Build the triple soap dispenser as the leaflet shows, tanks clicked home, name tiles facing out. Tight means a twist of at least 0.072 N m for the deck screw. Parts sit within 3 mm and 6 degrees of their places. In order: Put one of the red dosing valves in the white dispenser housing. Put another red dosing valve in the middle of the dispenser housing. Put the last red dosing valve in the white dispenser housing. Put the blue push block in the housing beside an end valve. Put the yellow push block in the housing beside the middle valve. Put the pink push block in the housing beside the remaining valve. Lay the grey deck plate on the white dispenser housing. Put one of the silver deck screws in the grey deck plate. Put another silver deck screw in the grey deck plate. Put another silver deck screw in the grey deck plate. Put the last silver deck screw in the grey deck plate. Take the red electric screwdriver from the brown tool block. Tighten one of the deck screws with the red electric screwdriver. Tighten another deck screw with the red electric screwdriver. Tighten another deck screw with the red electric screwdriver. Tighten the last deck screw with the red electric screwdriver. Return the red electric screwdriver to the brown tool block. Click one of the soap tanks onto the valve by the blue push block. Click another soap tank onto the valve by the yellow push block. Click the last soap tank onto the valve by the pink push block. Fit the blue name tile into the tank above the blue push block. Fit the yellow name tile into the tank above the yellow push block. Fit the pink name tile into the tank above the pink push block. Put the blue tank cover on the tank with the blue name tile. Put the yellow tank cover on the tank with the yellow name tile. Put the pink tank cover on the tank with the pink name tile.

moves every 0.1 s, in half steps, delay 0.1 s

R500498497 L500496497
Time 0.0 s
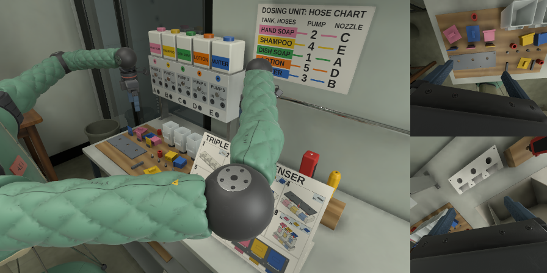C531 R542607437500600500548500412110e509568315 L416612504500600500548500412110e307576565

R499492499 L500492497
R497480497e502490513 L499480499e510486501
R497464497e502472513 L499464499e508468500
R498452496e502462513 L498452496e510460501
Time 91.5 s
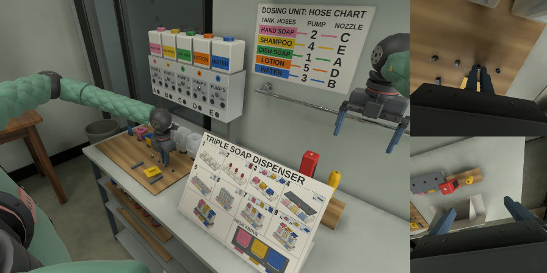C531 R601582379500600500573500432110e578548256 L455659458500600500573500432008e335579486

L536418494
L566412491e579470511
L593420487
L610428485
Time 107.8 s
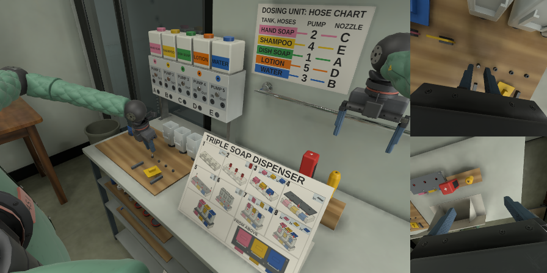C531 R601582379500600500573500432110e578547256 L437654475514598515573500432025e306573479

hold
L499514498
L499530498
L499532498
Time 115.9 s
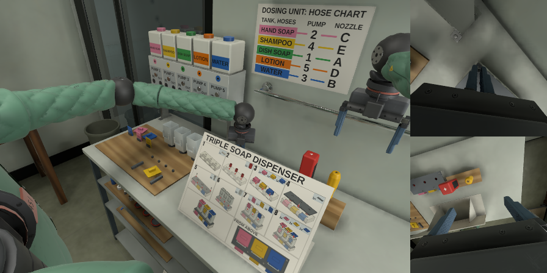C531 R601582379500600500573500432110e578547255 L539653470504598520598500479008e411582476

L497506499
L497506499
L497496499
hold
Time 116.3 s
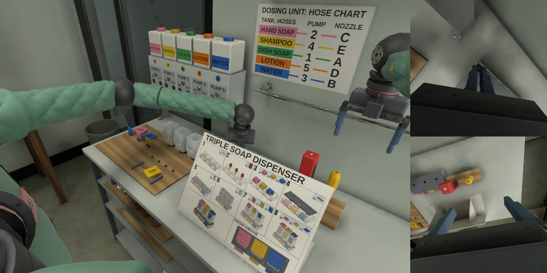C531 R601582379500600500573500432110e578547256 L539654470504598521598500479008e412583475

hold
hold
hold
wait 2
L496492500
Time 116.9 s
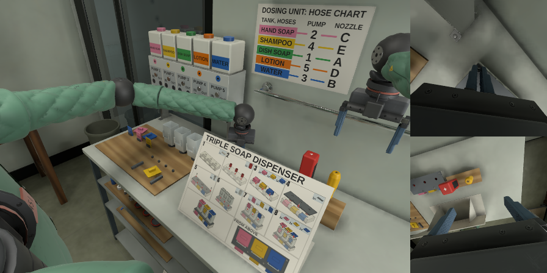C531 R601582379500600500573500432110e578547255 L539654470504598520598500479008e411583475

L496488500
L496486502
L496490502
L496496500
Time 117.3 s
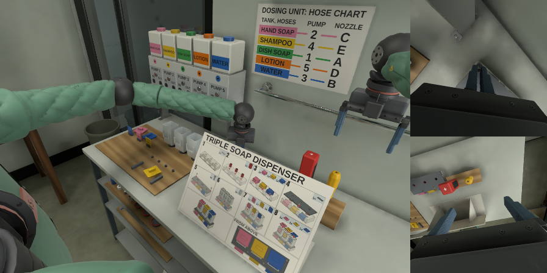C531 R601582379500600500573500432110e578547255 L539653470504598520598500479008e411582476

L497502499
L497506499
L497508499
L497508499
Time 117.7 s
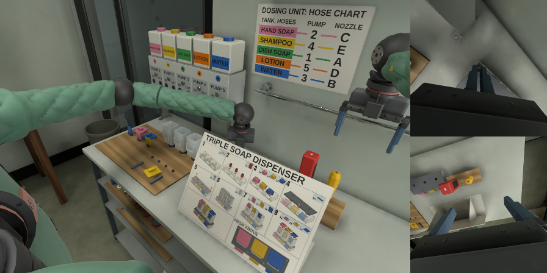C531 R601582379500600500573500432110e578547255 L539653470504598520598500479008e411582476

L497506499
L497496499
hold
hold
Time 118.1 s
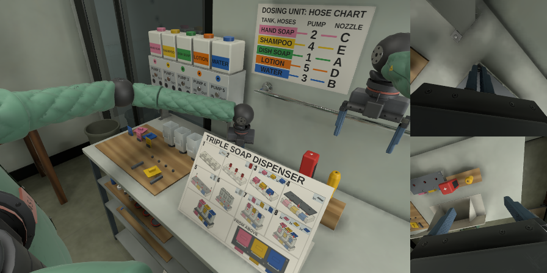C531 R601582379500600500573500432110e578547256 L539654470504598521598500479008e411583475

hold
hold
hold
hold
L497492499
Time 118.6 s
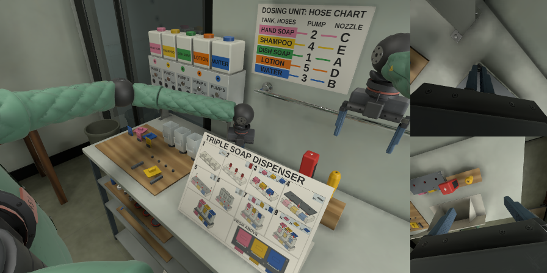C531 R601582379500600500573500432110e578547255 L539654470504598520598500479008e411583476

L498488501
L498486501
hold
L497498499
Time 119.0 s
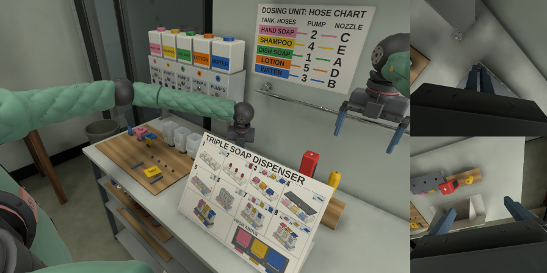C531 R601582379500600500573500432110e578547255 L539652470504598520598500479008e411582476

L497504499
L497506499
L497506499
L497506499
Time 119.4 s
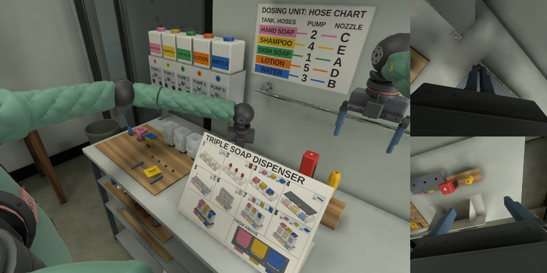C531 R601582379500600500573500432110e578547255 L539654470504598520598500479008e411583476

L497506499
L497496499
hold
hold
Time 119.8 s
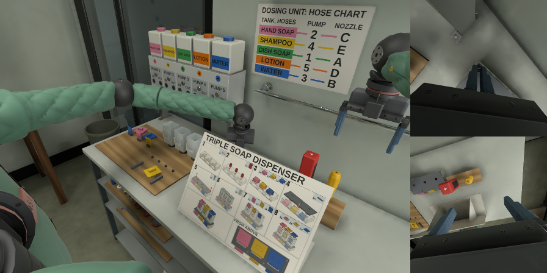C531 R601582379500600500573500432110e578547256 L539654470504598521598500479008e411583475

hold
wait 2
L497496499
L497492499
L496488497
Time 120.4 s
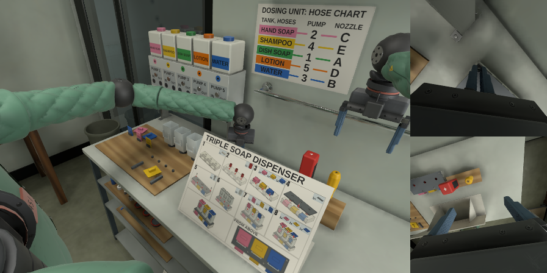C531 R601582379500600500573500432110e578547255 L539654470504598520598500479008e411583475

L496488497
L497492499
L497496499
L497502499
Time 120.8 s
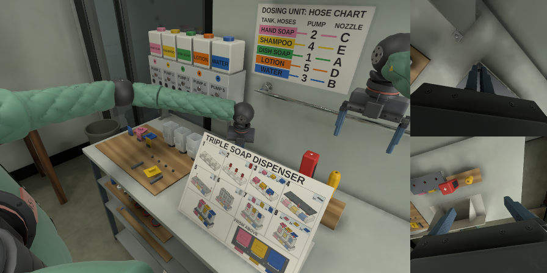C531 R601582379500600500573500432110e578547255 L539653470504598520598500479008e411583476

L497506499
L497496499
hold
hold
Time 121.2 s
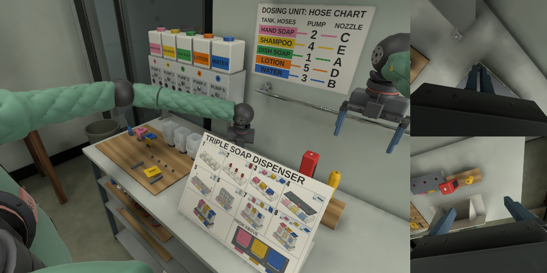C531 R601582379500600500573500432110e578547255 L539653470504598521598500479008e411583476

hold
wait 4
L498496501500498500500
L498498501
L499502498
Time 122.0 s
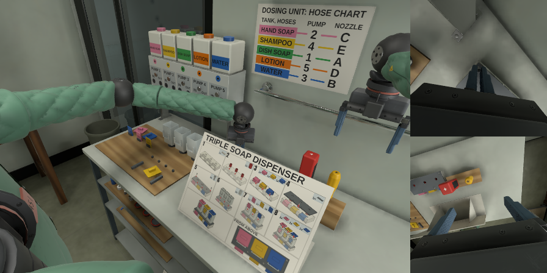C531 R601582379500600500573500432110e578547255 L539653470504598520598500480008e411583476

L497506499
L497506499
L497506499
L497506499
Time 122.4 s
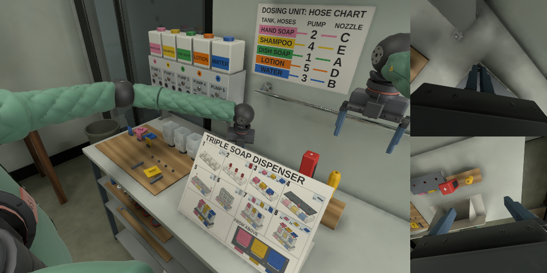C531 R601582379500600500573500432110e578547255 L539654470504598520598500480008e411584475

L497496499
hold
hold
hold
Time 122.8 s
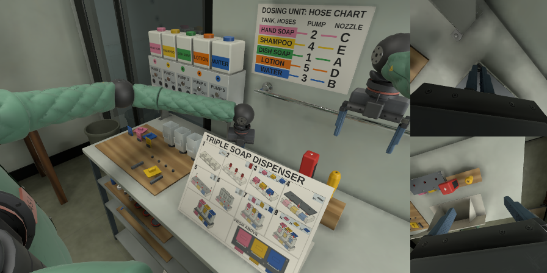C531 R601582379500600500573500432110e578547256 L539654470504598521598500480008e411584475

hold
hold
L497494499
L496490500
L495488498
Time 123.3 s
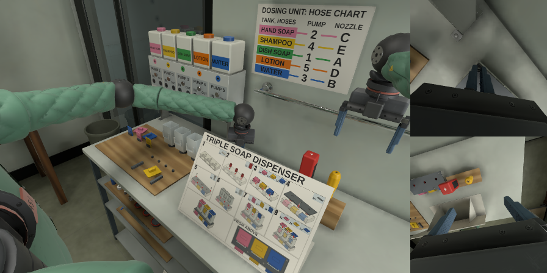C531 R601582379500600500573500432110e578547255 L539654470504598521598500480008e411584475

L495488498
hold
L496498500
L496504500
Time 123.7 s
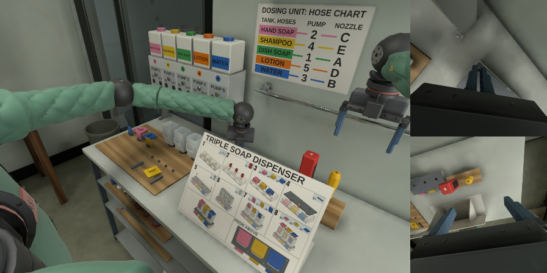C531 R601582379500600500573500432110e578547255 L538652469504598521598500480008e411583476

L497506499
L497496499
hold
L498498501
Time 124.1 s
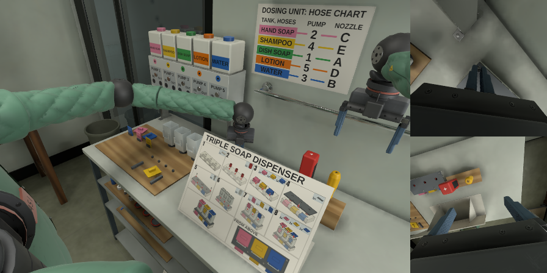C531 R601582379500600500573500432110e578547256 L538652469504598521598500480008e410584476

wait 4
L497496499
L499494498
L499498498
L499502498
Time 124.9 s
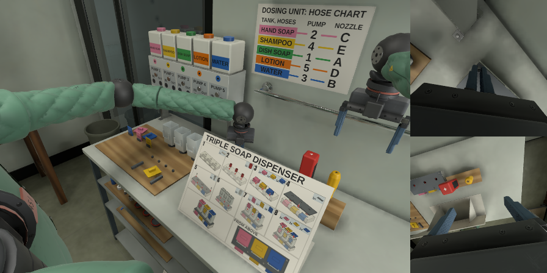C531 R601582379500600500573500432110e578547255 L538652469504598520598500480008e411584476

L497506499
L497496499
hold
hold
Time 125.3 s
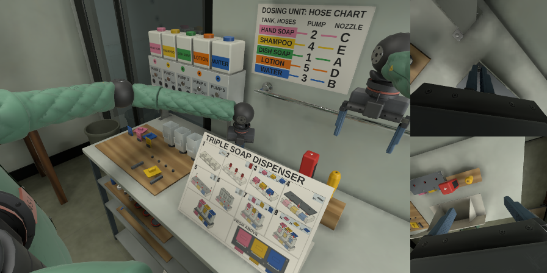C531 R601582379500600500573500432110e578547256 L538653469504598521598500480008e411584475

hold
hold
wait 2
L496496502
L497496504
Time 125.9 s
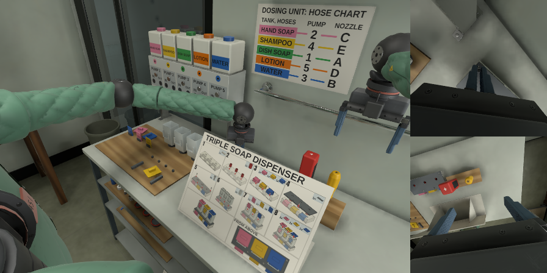C531 R601582379500600500573500432110e578547255 L538653469504598521598500480008e411584476

L496498502
L497502499
L497506499
L497496499
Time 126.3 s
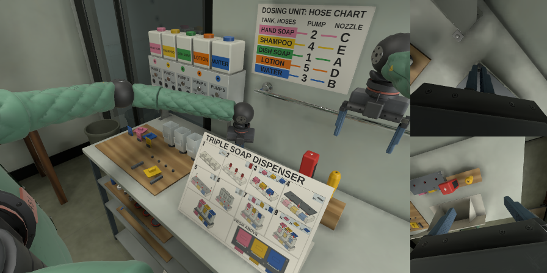C531 R601582379500600500573500432110e578547255 L538653470504598521598500480008e410584476

hold
hold
hold
hold
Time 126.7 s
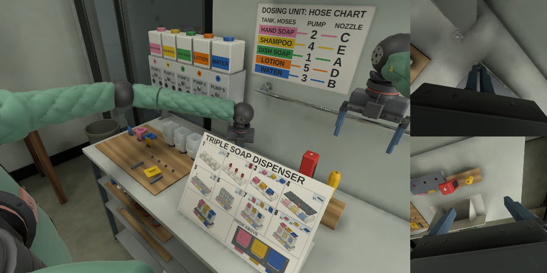C531 R601582379500600500573500432110e578547256 L538653470504598520598500480008e410584476

hold
hold
L499494498
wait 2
L497500499
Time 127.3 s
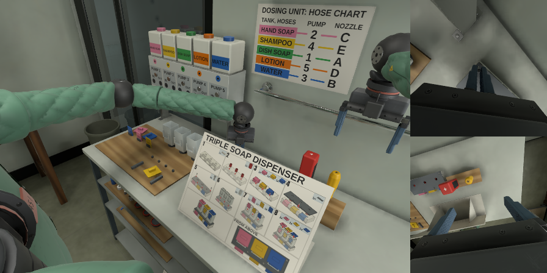C531 R601582379500600500573500432110e578547255 L538652469504598521598500480008e411584476

L497502499
L497502499
L497496499
hold
hold
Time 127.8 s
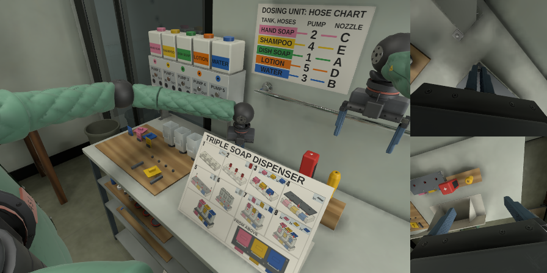C531 R601582379500600500573500432110e578547256 L538653469504598521598500480008e411584475

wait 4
L498496501
L499494503
L498496501
L497500499
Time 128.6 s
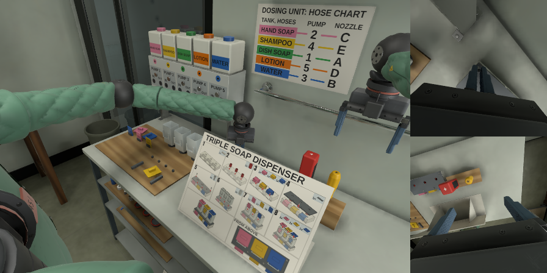C531 R601582379500600500573500432110e578547255 L538652470504598520598500480008e411584475

L497502499
L498502501
L498502501
hold
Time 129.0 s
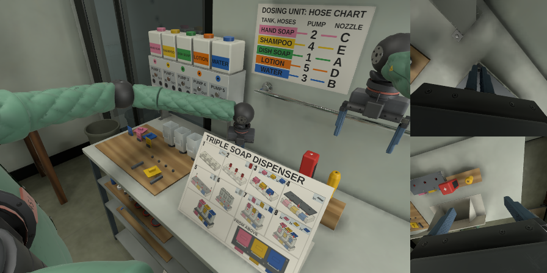C531 R601582379500600500573500432110e578547255 L538653470504598520598500480008e411585475

L500498500
L500498500
L498500501
L497502499
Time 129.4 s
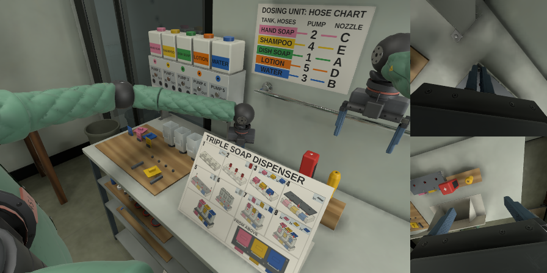C531 R601582379500600500573500432110e578547255 L539654470504598520598500480008e411585475

L497504499
L497504499
hold
hold
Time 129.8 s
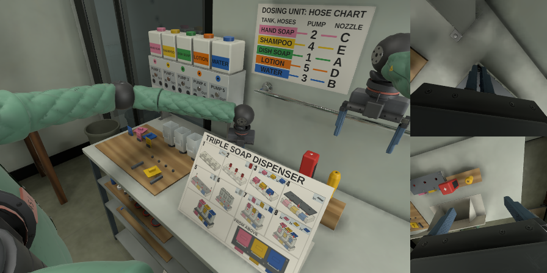C531 R601582379500600500573500432110e578547255 L539655470504598521598500480008e411586475

hold
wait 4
R487504509504500495495 L497496499500500500511
R475514525509500491482 L497494499
R460528543514498488500 L497478499
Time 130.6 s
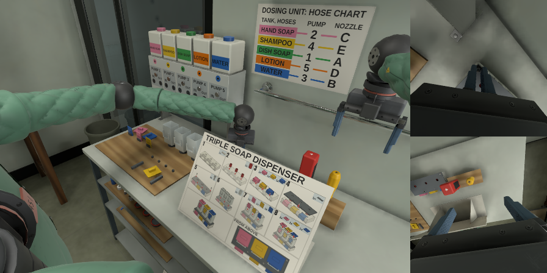C531 R599583381502600502573500432110e578547255 L539655470504598521598500480019e411586475

R447540557520498482468 L496460500502502499500
R441550562522498479500 L491438496505512497500
R442554564523496480461 L482424487511524496500
R449552553519498485500e504526528 L472434479519540494500e473464517
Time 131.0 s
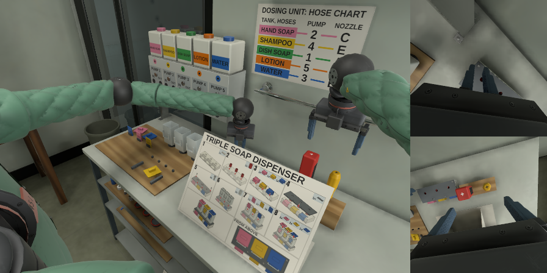C531 R588594393515597516574500433110e579552257 L538645469507597523596500474019e409582476

R460548540516498487468e503522526 L467452470525556488497e455468522
R476536522510498492500 L463472466525562484500e438482525
R489524509505500497500 L462488464524564482500
R495510503 L464500463522562479500
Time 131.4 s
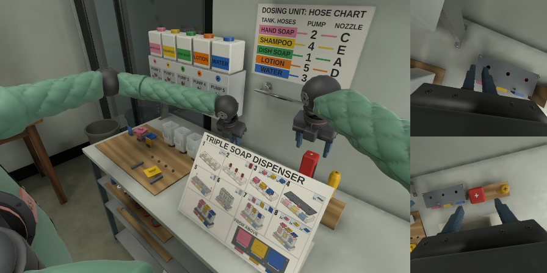C531 R582604400523594526575500434070e579556260 L531636462528590534577500436016e397574482

L467508461519558476500
L470518466513550479500e435522511
L478526476509538484500
L487528484503522489497
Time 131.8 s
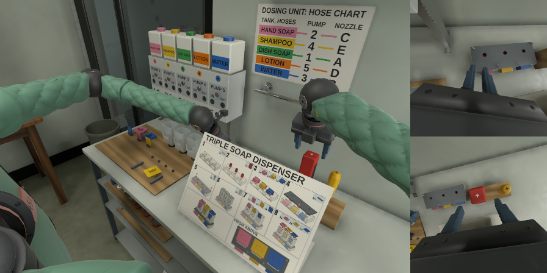C531 R582604401523594526575500433070e579557260 L524639455555579528545500411016e380577486

L493526492500510496497
R498498501 L499512498499504498497
L497502499500500500500
hold
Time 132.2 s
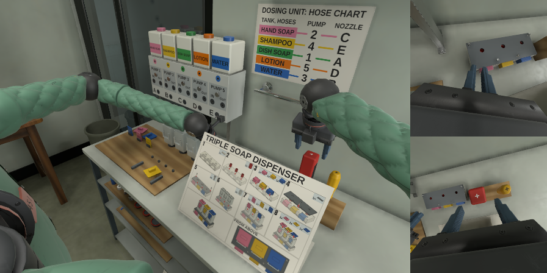C531 R582605401523594526575501433070e579557260 L524644454560577524538500408013e375581486

hold
hold
hold
R502514504499498498500 L507508505
R507532508 L516518507
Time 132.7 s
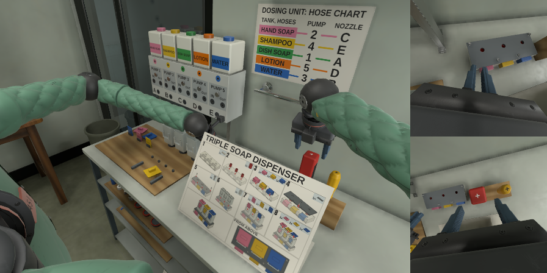C531 R582605401523594526575501433070e579557260 L523644453559577525539500408013e375581486

R509546513 L520524507
R511550517 L520524507
R511552517 L518524508
R509550513 L516522507e526512493
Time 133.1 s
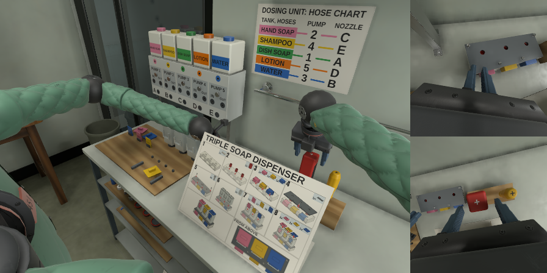C531 R584615404523594526575500434070e579561263 L528649455559577525539500408013e379584485

R506538511 L512518505
R504526507 L509512504
R500510504 L504506503
R498498501500500500460
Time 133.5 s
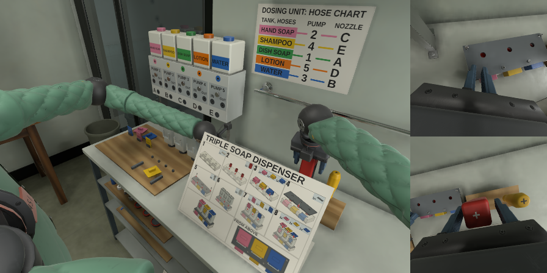C531 R586624406523594526575500434070e580565265 L531654457559577525539500408013e382586484

R497496499500500500460 L498498501
R497494499500500500460
R497480499500500500460
R498460501500500500490
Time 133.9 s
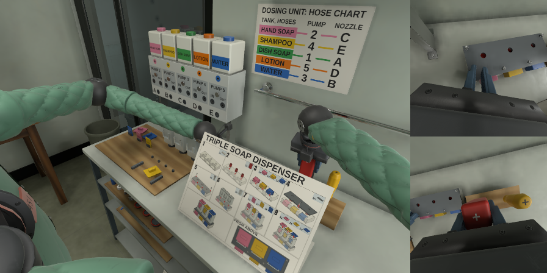C531 R587625406523594526575500434042e580565265 L532655457559577525539500408013e382586484

R497444499500500500490
R497434499499500498490
R496434500e501476513 Le510506497
R496436502500498500500e501476513
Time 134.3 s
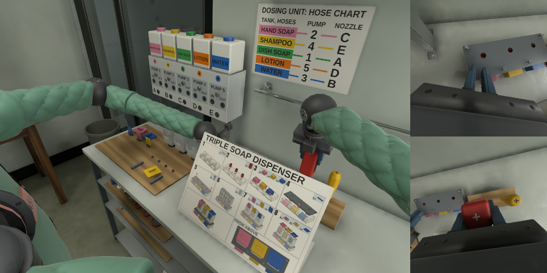C531 R587615406523594526575499434042e580561265 L532655457559577525539500408013e382586484

R495440512500494500500
R492442527500486500500
R484460554500472500500
R478476581500458500500
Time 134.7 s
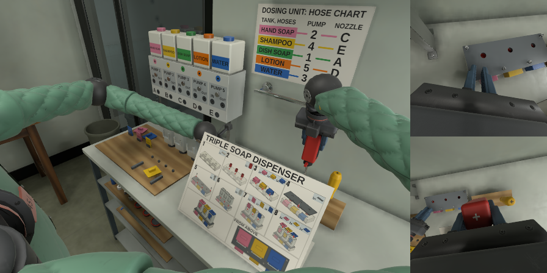C531 R586603409521594527579500438042e580556268 L532655457559577525539500408013e382586484

R478496592500452500500
R479514587502454499500
R481534565502464499500
R487544539500478500500
